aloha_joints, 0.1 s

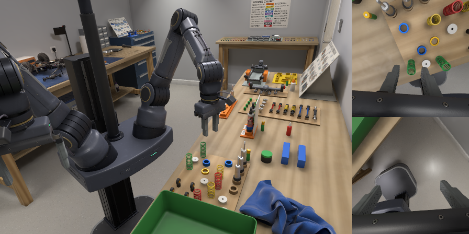R joints -26 -12 -34 100 -26 87 16, 310 -379 255, 0 1 -100, -39 -92 -1, 110. L joints -1 18 18 107 -28 65 23, 407 161 142, 0 0 -100, -16 -99 0, 39. Torso joints 504. Base. Camera 854 -449 589, -64 62 -45, 72 69 -7
[-0.015, 0.318, 0.314, 1.867, -0.480, 1.136, 0.402, 0.36, -0.460, -0.204, -0.601, 1.753, -0.455, 1.511, 0.279, 1.00, 0.504, 0.000, 0.000, 0.000]

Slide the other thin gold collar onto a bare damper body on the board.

[-0.100, 0.453, 0.324, 1.794, -0.519, 1.122, 0.480, 0.36, -0.460, -0.203, -0.602, 1.752, -0.454, 1.511, 0.278, 1.00, 0.504, 0.000, 0.000, 0.000]
